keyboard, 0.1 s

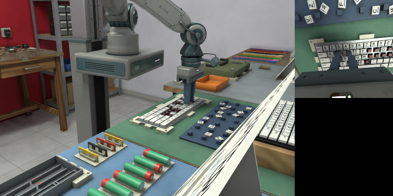R 149 295 824, 1 100 0, -59 0 -81, 20. Base. Camera 324, 0 33 94, 100 -1 0

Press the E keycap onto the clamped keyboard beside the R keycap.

-
